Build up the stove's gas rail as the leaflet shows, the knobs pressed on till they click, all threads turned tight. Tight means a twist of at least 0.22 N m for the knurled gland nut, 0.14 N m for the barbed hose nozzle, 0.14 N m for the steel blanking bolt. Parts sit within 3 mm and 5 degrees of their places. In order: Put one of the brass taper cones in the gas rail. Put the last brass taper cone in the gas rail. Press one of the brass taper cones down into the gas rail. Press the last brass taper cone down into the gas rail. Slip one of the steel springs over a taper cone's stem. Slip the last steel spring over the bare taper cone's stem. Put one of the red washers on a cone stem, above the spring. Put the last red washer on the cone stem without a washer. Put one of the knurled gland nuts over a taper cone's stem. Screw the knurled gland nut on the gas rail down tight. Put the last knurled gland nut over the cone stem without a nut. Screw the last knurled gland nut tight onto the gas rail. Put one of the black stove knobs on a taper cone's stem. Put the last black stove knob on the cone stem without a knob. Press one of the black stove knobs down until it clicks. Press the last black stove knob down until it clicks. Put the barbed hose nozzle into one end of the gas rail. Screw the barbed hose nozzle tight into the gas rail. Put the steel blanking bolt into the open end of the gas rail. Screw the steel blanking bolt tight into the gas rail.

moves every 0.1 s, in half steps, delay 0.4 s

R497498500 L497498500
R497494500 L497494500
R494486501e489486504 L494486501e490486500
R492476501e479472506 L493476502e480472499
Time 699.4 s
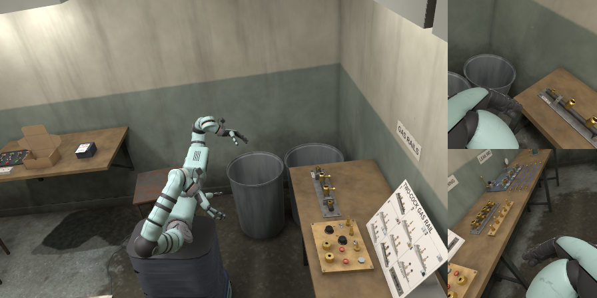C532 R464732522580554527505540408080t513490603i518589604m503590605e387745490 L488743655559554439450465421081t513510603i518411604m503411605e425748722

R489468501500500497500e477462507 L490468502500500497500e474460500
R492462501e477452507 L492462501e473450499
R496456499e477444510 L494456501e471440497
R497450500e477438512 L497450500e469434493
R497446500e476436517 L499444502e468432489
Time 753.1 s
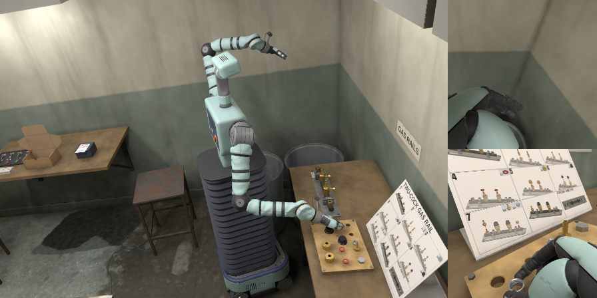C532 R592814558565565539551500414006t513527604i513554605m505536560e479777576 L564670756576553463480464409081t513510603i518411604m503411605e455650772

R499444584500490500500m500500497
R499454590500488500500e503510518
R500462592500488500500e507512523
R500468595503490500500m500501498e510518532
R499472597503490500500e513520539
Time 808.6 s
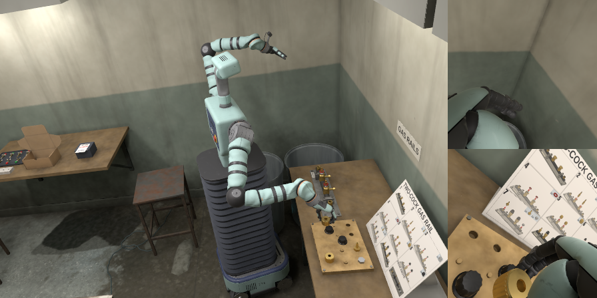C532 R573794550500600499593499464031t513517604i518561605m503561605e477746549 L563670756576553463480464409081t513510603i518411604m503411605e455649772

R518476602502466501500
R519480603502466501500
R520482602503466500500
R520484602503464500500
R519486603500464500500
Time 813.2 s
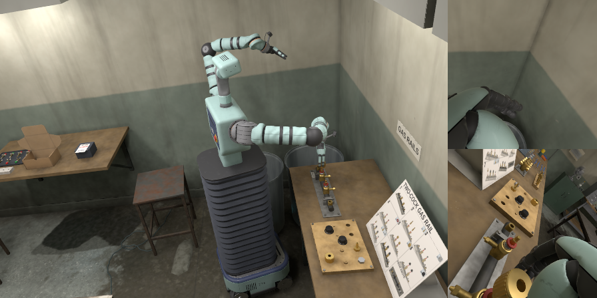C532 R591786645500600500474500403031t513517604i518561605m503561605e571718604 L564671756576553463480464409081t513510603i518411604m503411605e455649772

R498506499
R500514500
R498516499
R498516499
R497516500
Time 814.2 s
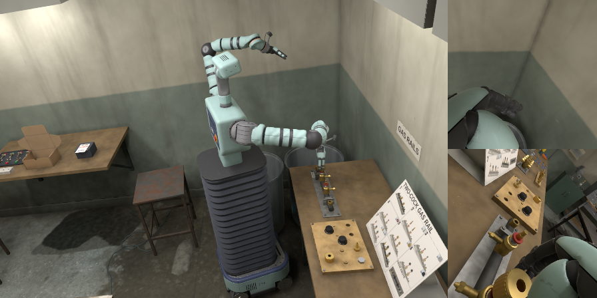C532 R590792644499600500474500403031t513517604i518561605m503561605e571722605 L564671756576553463480464409081t513510603i518411604m503411605e455649772

R497518500
R496514499
R498506499
R498500499
hold
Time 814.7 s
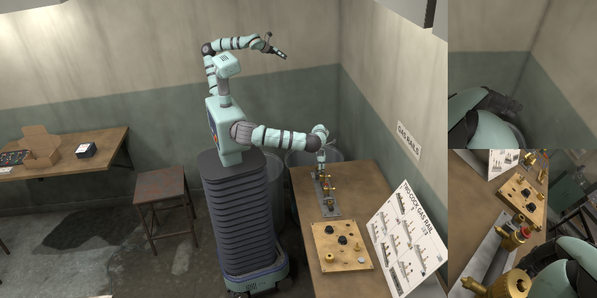C532 R590797644499600500474500403031t513517604i518561605m503561605e570727605 L564670756576553463480464409081t513510603i518411604m503411605e455649772

Rt501526492m501490497
R498500499500504500500
R497500497500526500500
R497500497501554498500
R497500497501582498500
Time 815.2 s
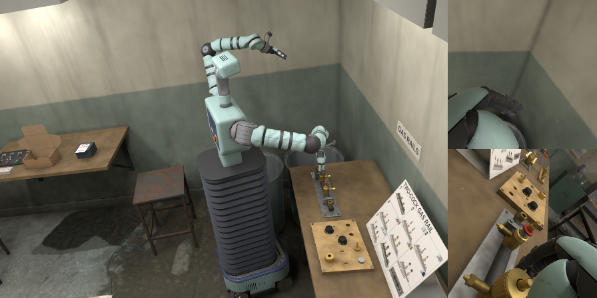C532 R590799644500600500474500403031t513517604i518561605m503560605e569729606 L564670756576553463480464409081t513510603i518411604m503411605e455649772

R496500499500600500500
R496500499500608500500
R496500499500610500500
R496500499502610501500
R496500499502610501500
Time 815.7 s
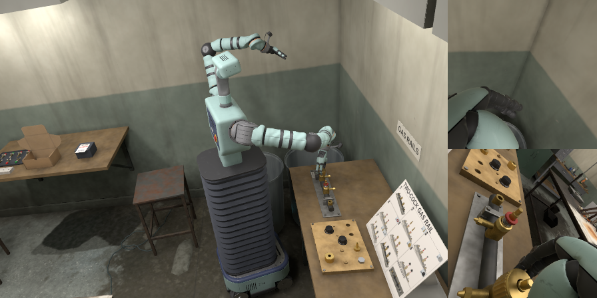C532 R590799644500600500433500426031t512517604i518560605m503560605e570727607 L564671756576553463480464409081t513510603i518411604m503411605e455649772

R497500500500610500500e479498431
R497498500500610500500
R497498500500610500500t504527492
R497500500503610500500e460488419
R498500499503610500500
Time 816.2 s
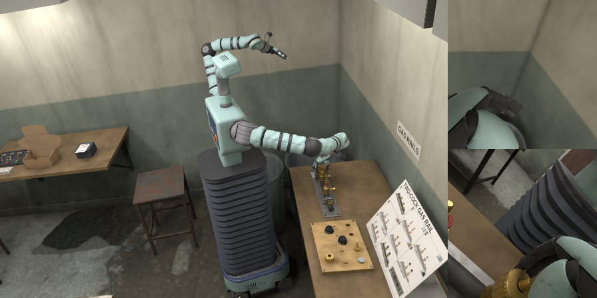C532 R590799644500600500402500520031t512516604i518560605m503560605e568727597 L564670756576553463480464409081t513510603i518411604m503411605e455650772

R498500499500608500500
R498500499500602500500e473462454
R500500497501594498500
R500500497501580498500
R497500497502564501500e501466498
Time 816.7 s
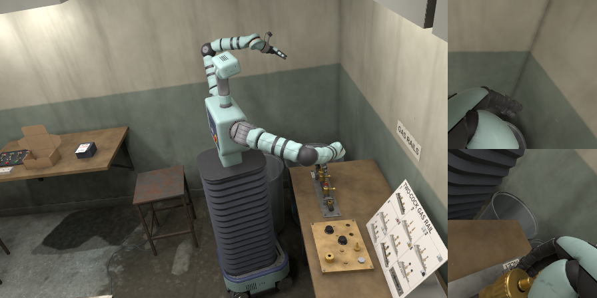C532 R590799644500600499466501594031t512517604i518560605m503560605e559724576 L564670756576553463480464409081t513510603i518411604m503411605e455650772

R496500499502554501500e484516482
R496500499502552501500e468554469
R496500499500562500500e463576473
R496500499498584499500t506527492
R498500499500604497500
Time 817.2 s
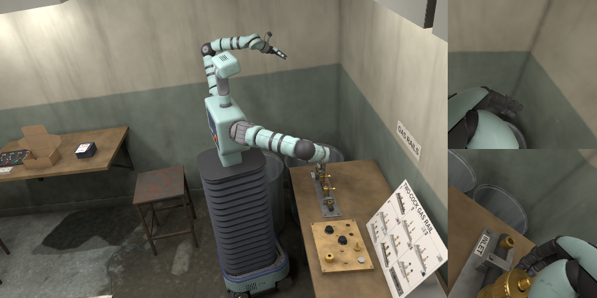C532 R590799645500600499540501592031t512517604i518560605m503561605e556712570 L564671757576553463480464409081t513510603i518411604m503411605e455649772

R498500499501612498500
R498498499501610498500
R498498499498610499500
R497498500498602499500
R497498500498586499500e518550566
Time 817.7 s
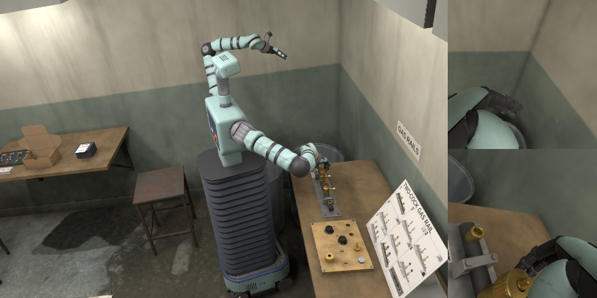C532 R590799644499600500592501539031t513517604i518561605m503561605e549730566 L564670756576553463480464409081t513510603i518411604m503411605e455649772

R497498500498560499500
R497498500498530499500
Rt502527492i498482495m501491497
hold
hold
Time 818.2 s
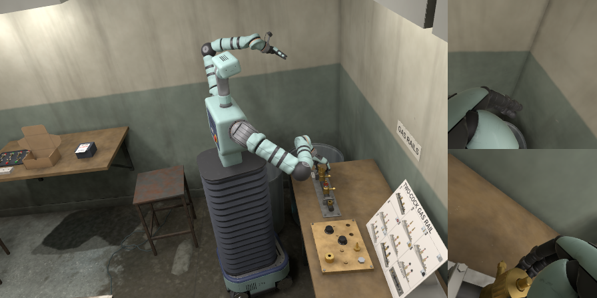C532 R590799644500600501587500452031t515517604i518561605m503560605e552748582 L564671756576553463480464409081t513510603i518411604m503411605e455649772

Rt501517496i499489497m501494498
R498498499t500503500i501498500m500499500
R498496499500496500500t500499500i501501500m500501500
R498496499500488500500t500499500i501501500m500501500
R498498499500466500500t500499500i500502500m500502500
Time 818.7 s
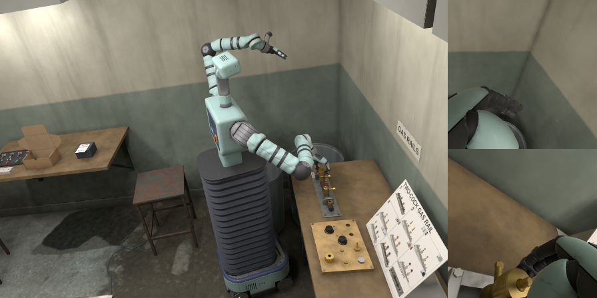C532 R590799644500600500583500445031t514517604i517561605m504560605e553750585 L564670756576553463480464409081t513510603i518411604m503411605e455650772

R498498499500440500500t500498500i500502500m500502500
R497498500500416500500t499494500i500506500m500506500e485450436
R497498500502400501500t499495500i500505500
R496496499502392501500t499497500i500503500
R497496497503388500500t499500500
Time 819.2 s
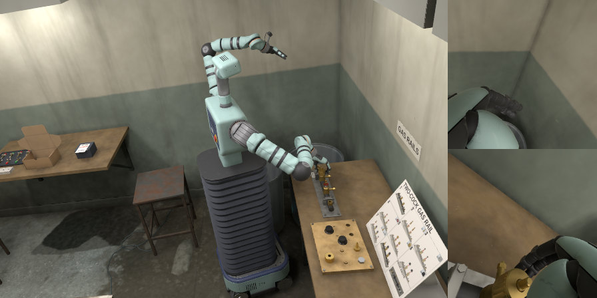C532 R590799644500600500592500461036t515514605i518563606m504563605e553748582 L564671756576553463480464409081t513510603i518411604m503411605e455650772

R497496500502388501500
R497496500502392501500e521412494
R500494500503412500500
R501492498503430500500
R501494498500438500500
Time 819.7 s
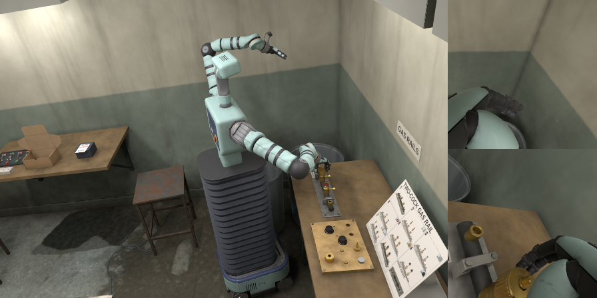C532 R590800644499600499584501554046t514510605i518568606m504568606e548733566 L564670756576553463480464409081t513510603i518411604m503411605e455650772

R501496498500430500500e507520511
R497496500502408501500
R494494501503394503500
R497494500503390500500
R499496502500390500500
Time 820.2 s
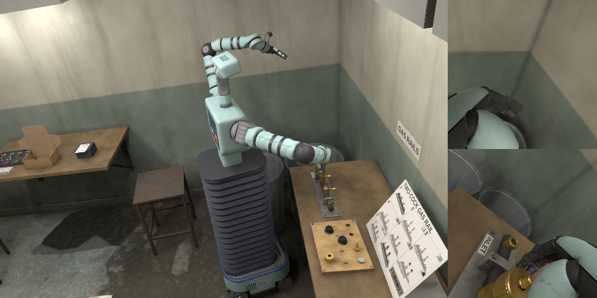C532 R590800644500600498524502597045t513510605i518568606m504568606e555715569 L564671756576553463480464409081t513510603i518411604m503411605e455650772

R499498502500390500500e546516583
R497498500500392500500
R497496500498392499500
R497496500497390497500
R498496499497390497500
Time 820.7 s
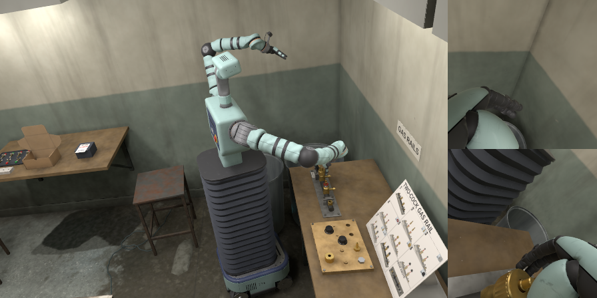C532 R590799644500600501431499573045t513510605i518568606m504568606e560728579 L564670756576553463480464409081t513510603i518411604m503411605e455650772

R500498497497392497500e518492561
R500498497497392497500
R501496498497390497500
R500496500497390497500e505498519
R498498499497392497500
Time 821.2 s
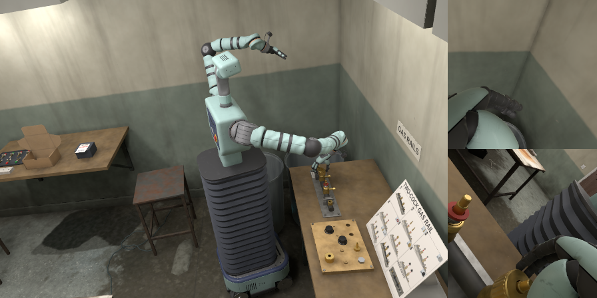C532 R590799644499600502402500478045t513510605i518568606m504568606e568729599 L564670756576553463480464409081t513510603i518411604m503411605e455649772

R498498499498392499500
R500496500501400498500
R498496499501418498500
R498498499498444499500
R500498497498476499500
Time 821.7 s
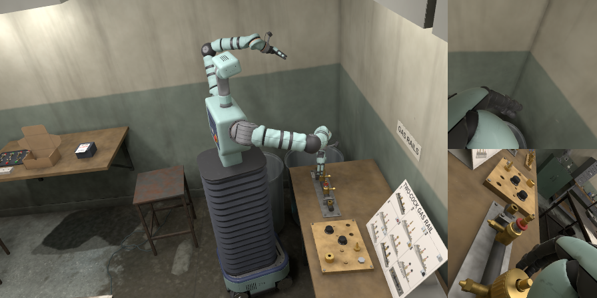C532 R590799644499600500469500405045t513510605i518568606m504568606e570729606 L564671756576553463480464409081t513510603i518411604m503411605e455650772

hold
hold
R497498500
R497498500
Rt499503500i500497500m500497500
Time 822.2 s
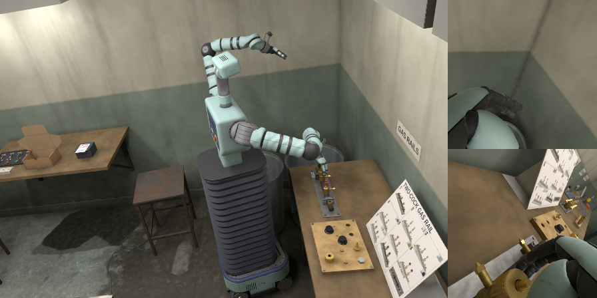C532 R590799644500600500523500403045t513510605i518568606m504568606e567734600 L564670756576553463480464409081t513510603i518411604m503411605e455650772

Rt499505500i500495500m500495500
Ri500495500m500495500
Rt500505500i500494500m500494500
Rt500500499i500494500m500495500
Rt500499500i500494500m500495500
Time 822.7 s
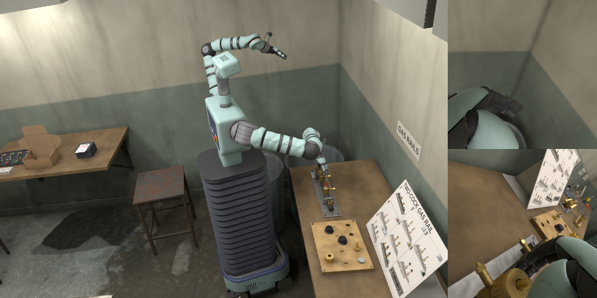C532 R590799644500600500523499403043t513511605i518567606m504567606e567734600 L564670756576553463480464409081t513510603i518411604m503411605e455650772

Rt501505499i500496499m500498499
Rt501517497i499491497m500496498
Rt502527493i499485495m500493497
Rt503529492i499483495m500492497
R498496499500504500500i499482495m500491497
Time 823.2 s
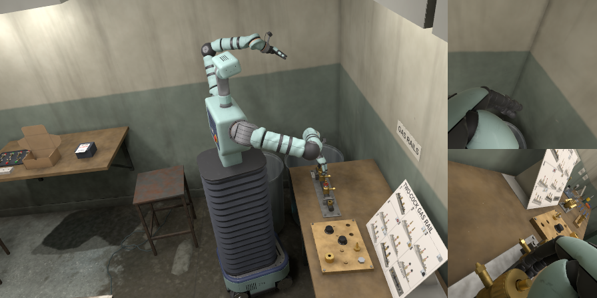C532 R590799644500600500523499403035t512513605i518561606m504560606e567734600 L564670756576553463480464409081t513510603i518411604m503411605e455650772

R498496499500530500500
R498498499500562500500
R497498497500586500500t503524493i500484496m501493498
R497498497500602500500t503521495i500486497m501494499
R497498497500608500500t503524494i500485496m501493498
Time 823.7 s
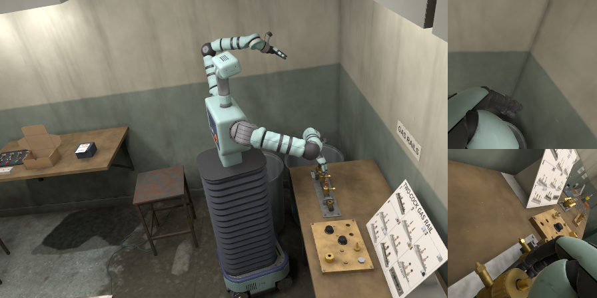C532 R590799644500600500518500402031t512516604i517560605m503560605e567733600 L564670756576553463480464409081t513510603i518411604m503411605e455650772

R497496497500608500500t504526492i499483495
R497498497501608498500t504528491i499482494m500491497
R497498497501608498500t504528492
R497498497500608500500
R497498497500608500500
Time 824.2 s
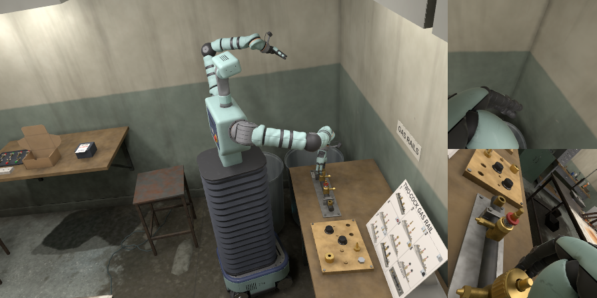C532 R590799644500600499435499424032t512516604i518560605m504560605e570727607 L564671757576553463480464409081t513510603i518411604m503411605e455650772

R497498497503608500500
R497498497503608500500
R497498497501608498500
R497498497501608498500
R497498497501608498500t506528492e459480423
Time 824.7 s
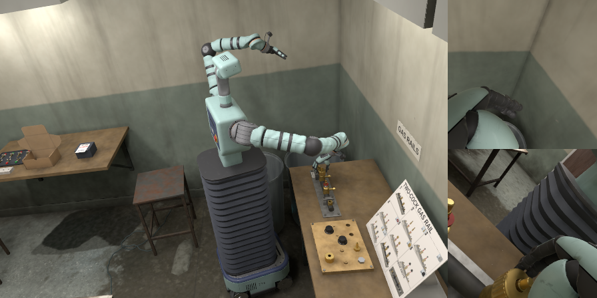C532 R590799644500600499401500517031t511516604i519560605m503559605e568727598 L564670756576553463480464409081t513510603i518411604m503411605e455650772

R497498497500606500500
R497498497500604500500
R497500497500600497500
R497498497501584496500e502434494
R493498499503564500500
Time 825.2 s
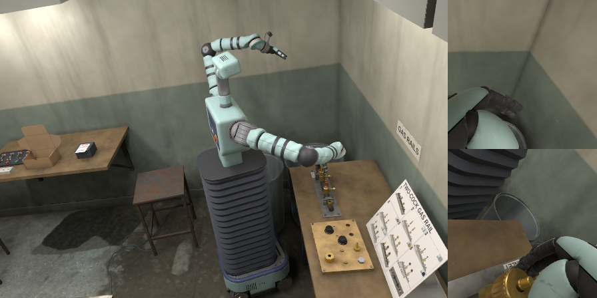C532 R590799644500600499464501593031t511516604i519560605m503560605e559725577 L564670756576553463480464409081t513510603i518411604m503411605e455650772

R492498501502554501500e482516480
R493498502500554500500e464562465
R494498501500574497500
R494498501500596497500
R497498500500608497500
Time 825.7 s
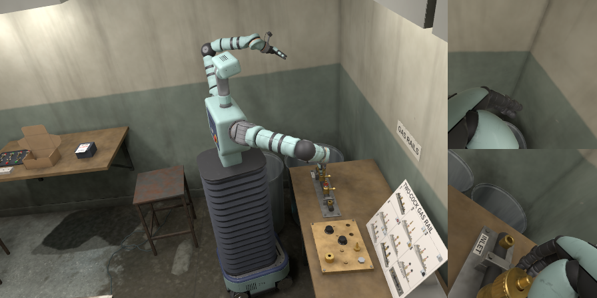C532 R590799644499600500542501591031t512516604i519560605m503560605e556713570 L564671756576553463480464409081t513510603i518411604m503411605e455650772

R497498500500610497500
R497498500498610496500
R499498502497606497500
R497496500498594499500
R497496500497578497500e516544562
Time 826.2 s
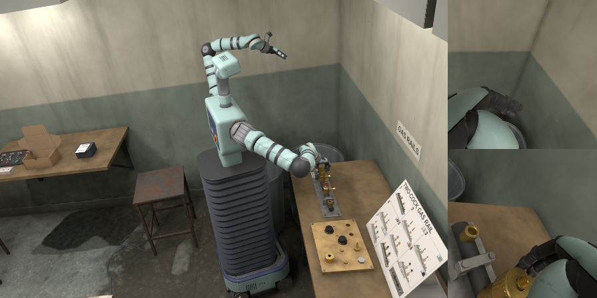C532 R590800644498600501595501530031t512517605i519561605m503560605e549731567 L564670756576553463480464409081t513510603i518411604m503411605e455649772

R499496502497548497500
R499496502
hold
hold
Rt505522494i498484496m501493498
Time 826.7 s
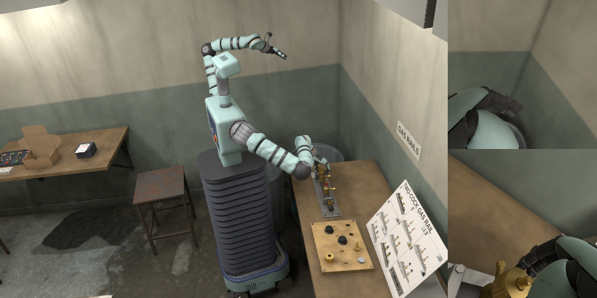C532 R590800644500600500585501447031t512516605i519561605m503560605e553748583 L564671756576553463480464409081t513510603i518411604m503411605e456650772

Rt502509498i499494499m500497499
R499496502500496500500t500499500i500501500m500501500
R499496502500488500500i501501500m500501500
R497496500500466500500t500499500i501502500m500502500
R497496500500440500500t500498500i500502500m500502500
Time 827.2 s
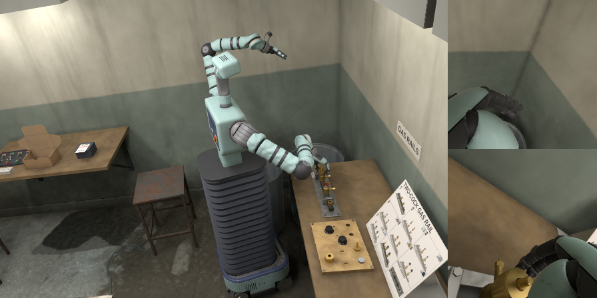C532 R590800644500600500583500445031t512516605i518561605m503560605e554749585 L564670756576553463480464409081t513510603i518411604m503411605e455650772

R497496500500416500500t500495500i500505500m500505500e484452438
R498498499500398500500t500495500i499506500m500506500
R498496499501390498500t500497500i499503500
R496496499503390500500
R496496499502392501500e501424473
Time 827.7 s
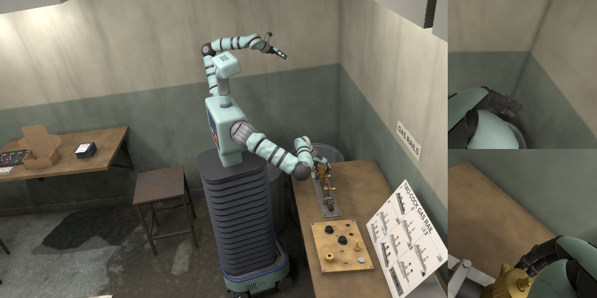C532 R590800645499600500597501475037t512514605i519564605m503563605e552746579 L564671756576553463480464409081t513510603i518411604m503411605e455650772

R497498500502396501500t501501500
R500496500502412501500m501500500e531422515
R500494500502430501500
R501494498502440501500
R501494498500436500500e507516511
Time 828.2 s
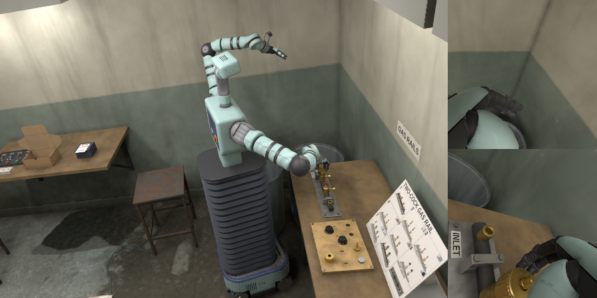C532 R589800644500600499572501570046t512510605i518568605m503568605e549728565 L564670756576553463480464409081t513510603i518411604m503411605e455649772

R498496499500414500500
R494496498502396501500
R496494502504390501500
R497496503502390501500
R499498502500392500500e543512577
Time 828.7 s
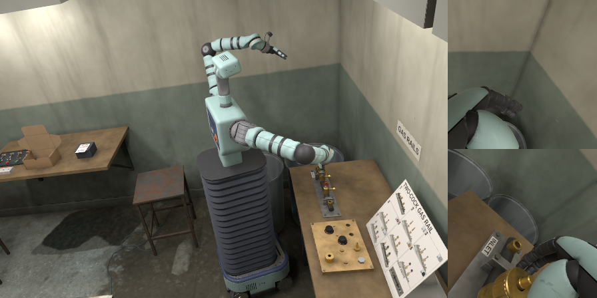C532 R590800644500600498511502599045t513511605i518568605m504568605e555717569 L564670756576553463480464409081t513510603i518411604m503411605e455649772

R497496500498392499500
R497496500498390499500
R498496499497390497500
R497496497497390497500
R498496499497392497500
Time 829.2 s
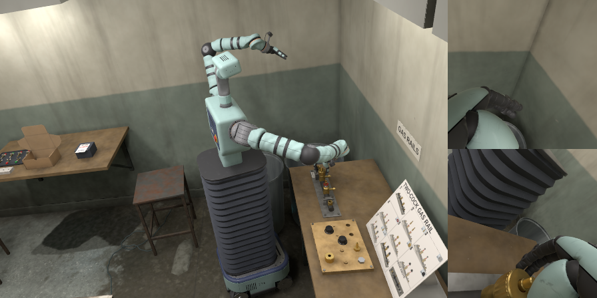C532 R590800644500600501421499561045t513511605i518568605m504568605e562727583 L564671756576553463480464409081t513510603i518411604m503411605e455649772

R501498498497390497500
R501498498497390497500e510490539
R498496499497390497500
R498496499498392499500
R498498499498392499500
